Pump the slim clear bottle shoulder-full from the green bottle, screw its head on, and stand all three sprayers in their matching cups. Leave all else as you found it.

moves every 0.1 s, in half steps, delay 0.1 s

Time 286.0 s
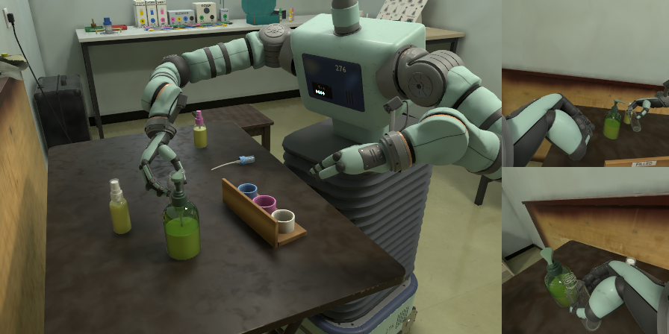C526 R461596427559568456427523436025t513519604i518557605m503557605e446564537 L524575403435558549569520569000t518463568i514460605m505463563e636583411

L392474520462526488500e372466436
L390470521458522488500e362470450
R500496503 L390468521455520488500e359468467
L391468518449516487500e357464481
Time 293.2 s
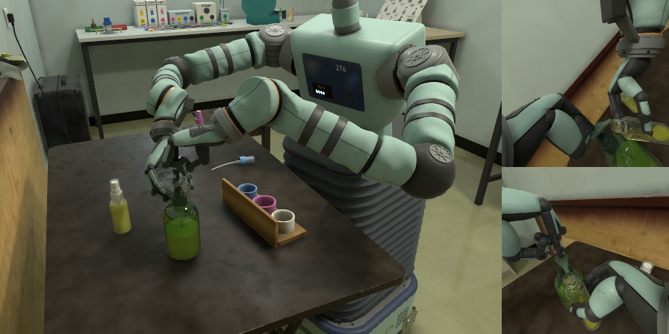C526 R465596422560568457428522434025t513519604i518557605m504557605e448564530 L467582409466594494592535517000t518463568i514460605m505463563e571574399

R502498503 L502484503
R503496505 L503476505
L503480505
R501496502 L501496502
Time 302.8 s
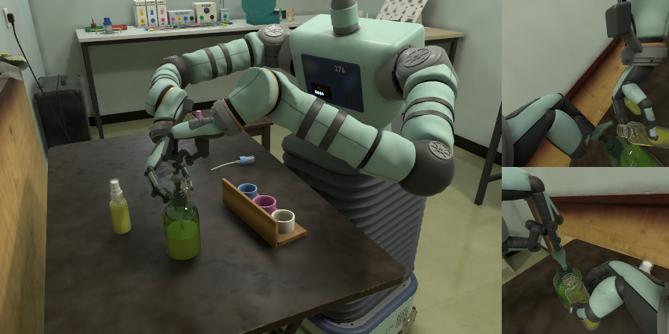C526 R465596422560569459428524435025t512519605i519556606m504557606e448563530 L467579409466594494592534517000t518463568i514460604m505463563e570572399

L500528500
R497500500 L497530500i500499500
hold
R500498500 L500502500
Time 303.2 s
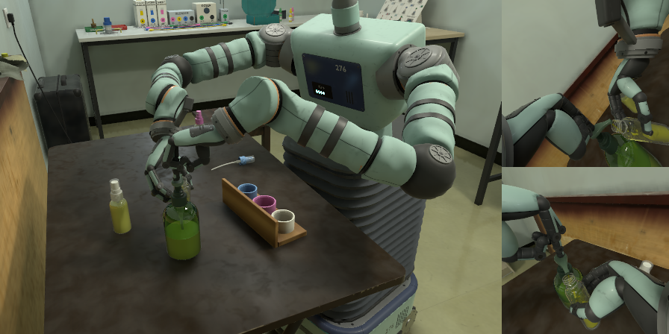C526 R465596422560569459428524435025t512519605i519556606m504557606e448563530 L467582409466594494592535517000t518463568i514460604m505463563e571574399

R502498503 L502484503i500498501
R503498505 L503476505i499497501
L503480505
R501496502 L501496502i500502499
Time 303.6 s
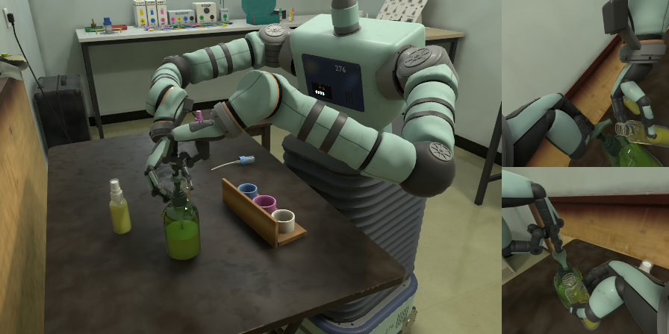C526 R465596422560569459428524435025t512519605i519556606m504557606e448563530 L467579409466594494592534517000t518463568i514458605m505463563e570572398

R500494500 L499514498
L499522498
R500498500 L500528500
L499528498i500498501
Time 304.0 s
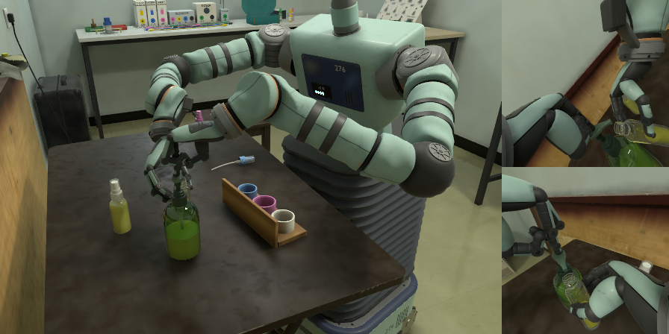C526 R465596422560569459428524435025t512519605i519556606m504557606e448563530 L467580409466594494592535517000t518463568i515461604m505463563e571573399

Rt503530489i498480493m500488495 L497522500
R501498502 L500502500
R502498503 L502484503
R502498503 L503476505
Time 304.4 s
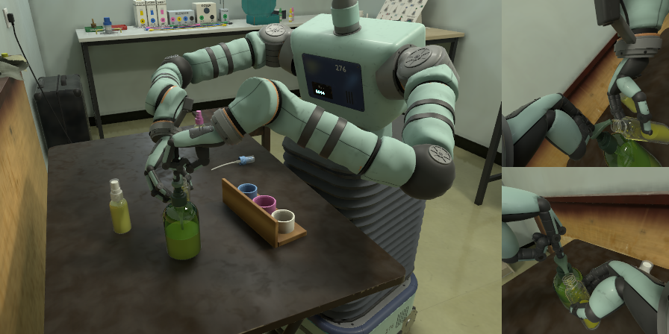C526 R465596422560569459428524435025t512519604i518556606m504557606e448563530 L467581409466594494592535517000t518463568i515460605m505463563e571574399

L503480505
R501494502 L501496502
R501494502 L499514498i500501500
R500496500 L499522498
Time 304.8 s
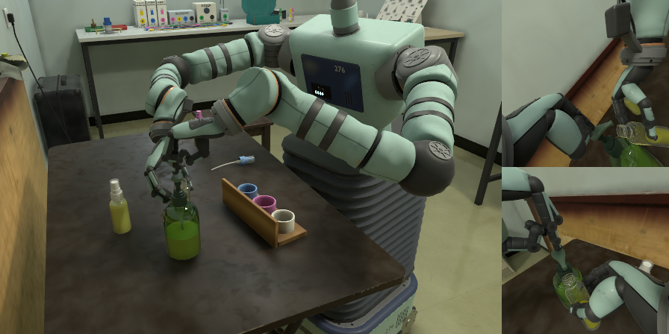C526 R465596422560569459428524435025t512519605i518556606m504557606e448563530 L467579409466594494592534517000t518463568i515459605m505463563e570572399

L499528498
L496530498
hold
R500500500 L501502502
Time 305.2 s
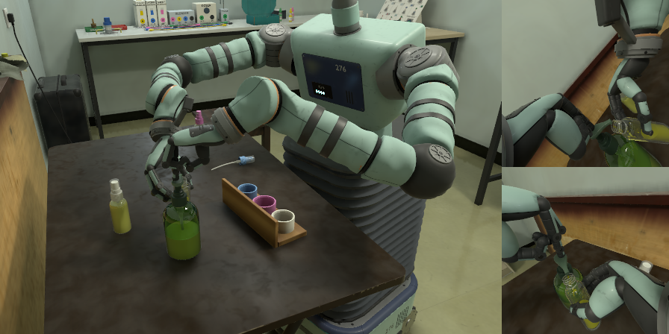C526 R465596422560569459428524435025t512519605i518556606m504557606e448563530 L467582409466594494592535517000t518463568i515460605m505463563e571574399

R502498503 L504484502
L505476504
R502496503 L503480505i500502499
R501496502 L501496502
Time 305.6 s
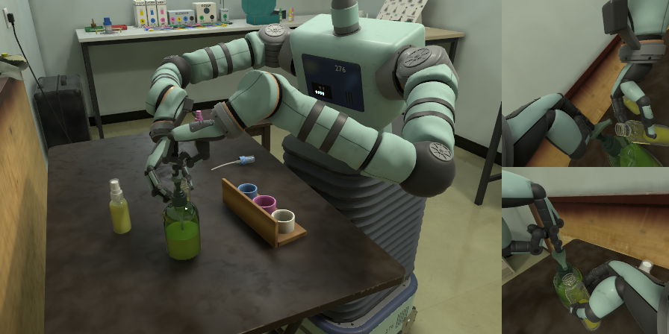C526 R465596422560569459428524436025t512519605i518556606m504557606e448563530 L467578410467594494592534517000t518463568i515459605m505463563e570572398

L499514498
R500496500 L497522500
L497528500i499497501
L497530500
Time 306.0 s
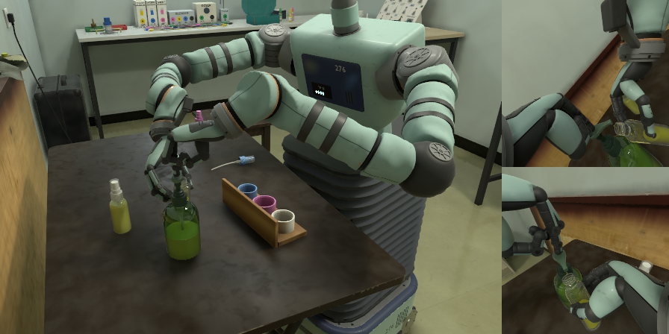C526 R465596422560569459428524435025t512519605i518556606m504557606e448563530 L467580409466594494592535517000t518463568i515461604m505463563e571573399

hold
L500490500
R501498502 L501464502i499497501
L501472502i499497501
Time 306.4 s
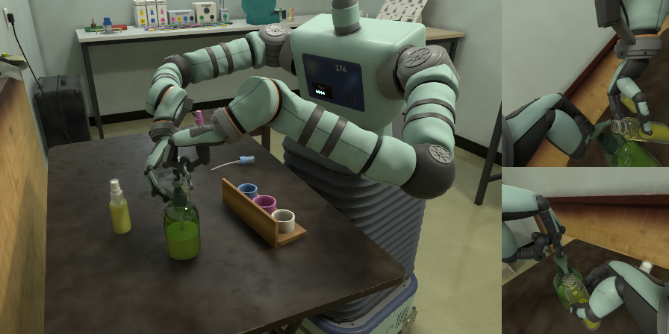C526 R465596422560569459428524435025t512519605i518556606m504557606e448563530 L467579409466594494592534517000t518463568i515460604m505463563e570572398

R502496503 Li500500501
Li500501500
hold
L502496503
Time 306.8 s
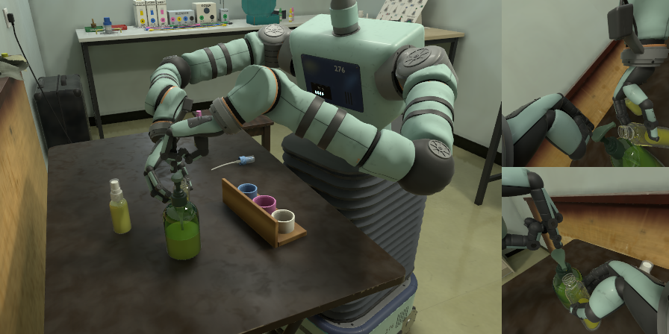C526 R465596422560569459428524435025t512519605i518556606m504557606e448563530 L467577409467594494592534517000t518463568i514459605m505463563e570571398

Li500501500
hold
hold
R501496502 L500510500
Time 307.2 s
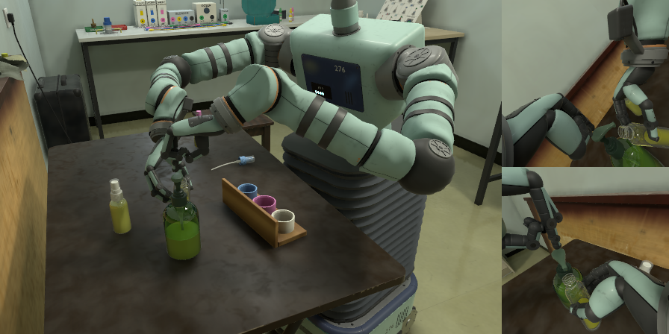C526 R465596422560569459428524435025t512519605i518556606m504557606e448563530 L467577409467594494593534517000t518463568i514460605m505463563e570571398

R498496501 L500524500
L500526500
L500528500
R500500500 L497528500
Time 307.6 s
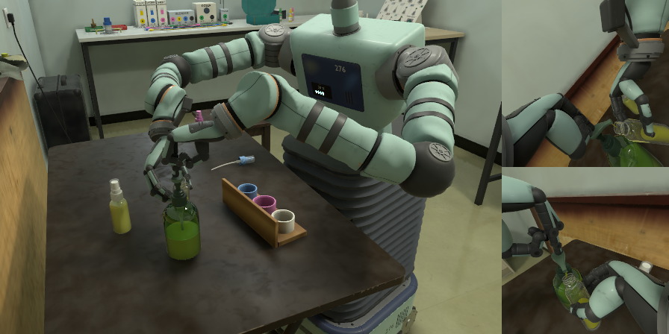C526 R465596422560569459428524435025t512519605i518556606m504557606e448563530 L467580409466594494592535517000t518463568i514459605m505463563e571573399

L497522500
L498502501
R502498503 L502484503
L503476505
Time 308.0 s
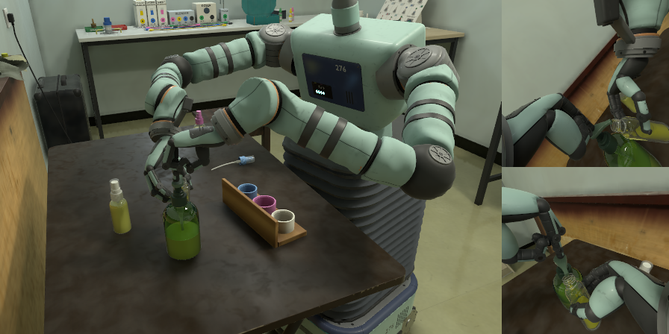C526 R465596422560569459428524435025t512519605i518556606m504557606e448563530 L467580409466594494592535517000t518463568i514460605m505463563e571573399

L503478505
L501494502
R501494502t502530489m500489496 L499514498
R500496500 L499524498
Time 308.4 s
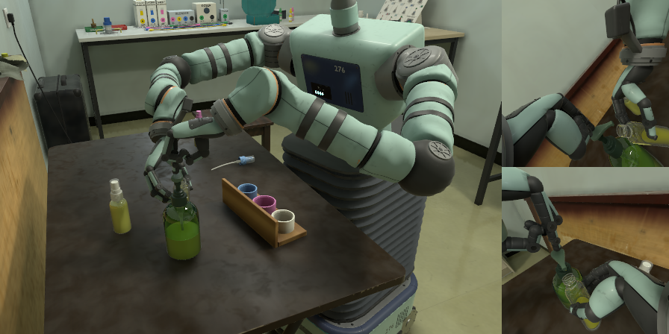C526 R465596422560569459428524435025t512519605i518556606m504557606e448563530 L467579409467594494592534517000t518463568i514460605m505463563e570572399

L500528500
L497528500
L496522498
L500502500
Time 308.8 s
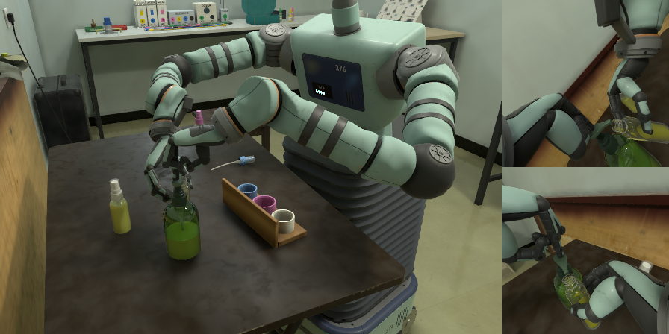C526 R465596422560569459428524435025t511519604i518556606m503557606e448563530 L467582409466594494592535517000t518463568i514460605m505463563e571574399

R502498503 L502484503
L503476505
L503480505
L501496502
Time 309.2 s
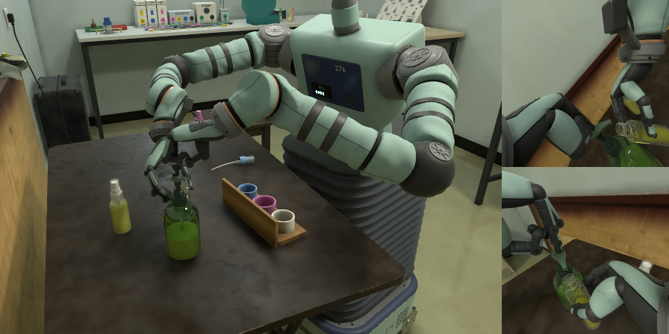C526 R465596422560569459428524436025t511519604i518556606m503557606e448563530 L467578410467594494592534517000t518463568i514459605m505463563e570572398

R501494502 L499512498
R500496500 L499522498
L500528500
L497528500
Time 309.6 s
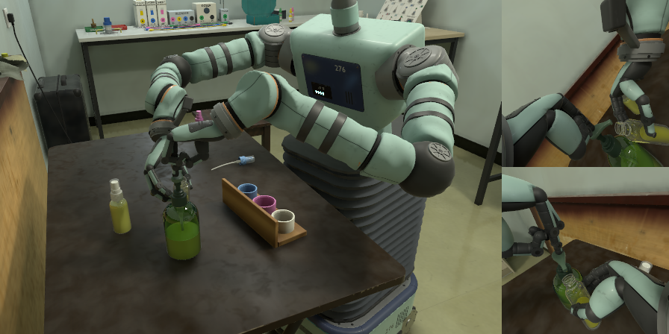C526 R465596422560569459428524435025t511519604i518556606m503557606e448563530 L467580409466594494592535517000t518463568i514459605m505463563e571573399

R497500500 L497522500
R498500501 L500502500
R502498503 L502484503
L503476505
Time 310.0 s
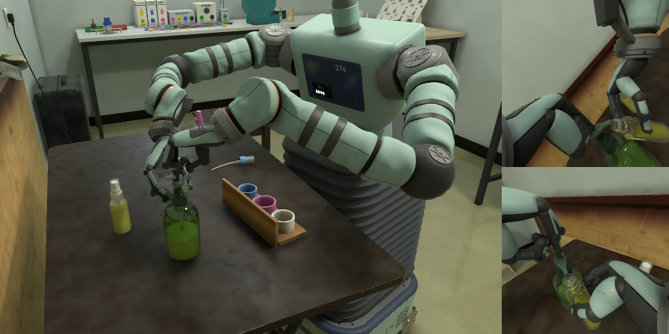C526 R465596422560569459428524435025t511519604i518556606m503557606e448563530 L467580409466594494592535517000t518463568i514459605m505463563e571573399

R504496502 L503480505
R502496503 L501496502
R501496502 L499514498
R500496500 L499522498
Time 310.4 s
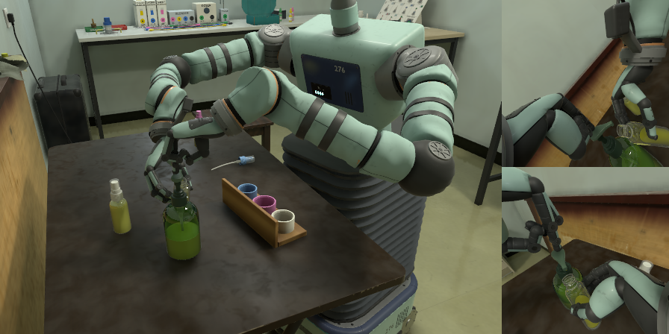C526 R464596422560569459428524436025t511519604i518556606m503557606e448563530 L467579409466594494592534517000t518463568i514460605m505463563e570572399

L499528498
L497528500
R497500500 L497522500
R500500500e503510498 L500502500
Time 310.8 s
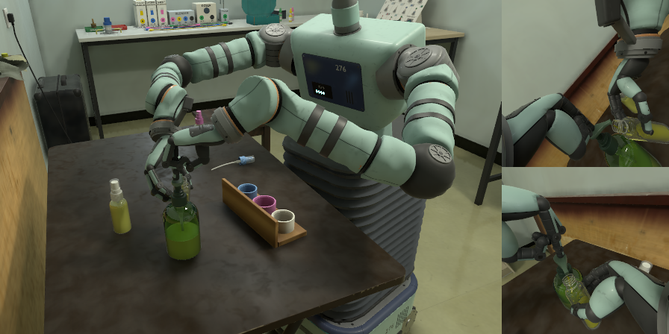C526 R465596422560569459428524435025t511519604i518556606m503557606e448563530 L467582409466594494592535517000t518463568i514460605m505463563e571574399

R502498503 L504484502
L505476504
R504496502 L502480503
R503494500 L500496503
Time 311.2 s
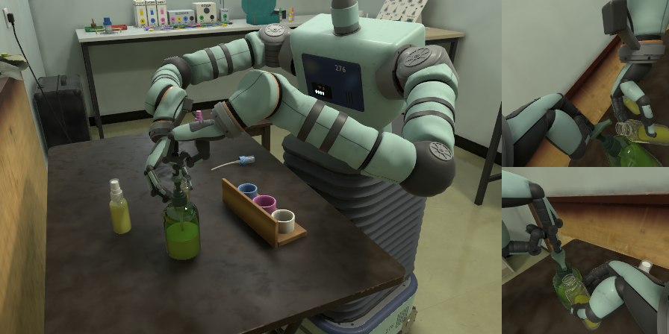C526 R464596422560569459428524436025t511519604i518556606m503557606e448564530 L467578410467594494592534517000t518463568i514459605m505463563e570571398

R500494500 L500514500
L499522498
L499528498
L498528497
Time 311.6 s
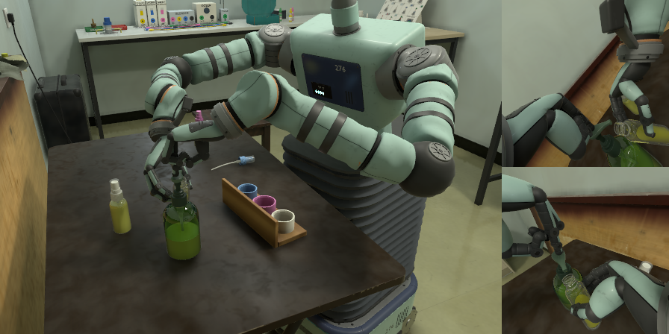C526 R465596422559569459428524435025t511519604i518556606m503557606e448564530 L467580410466594494592535517000t518463568i514459605m505463563e571573399

R497500500
R498500501 L500492500
R501498502 L503466500
L503472500
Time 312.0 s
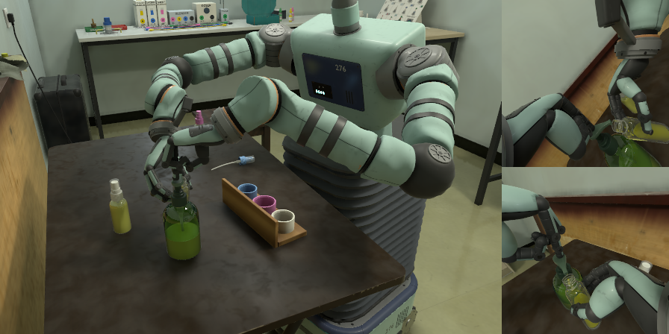C526 R464596422560569459428524435025t511519604i518556606m503557606e448564530 L467579409466594494592534517000t518463568i514460605m505463563e570572399

R504496502 L502484503
hold
hold
hold
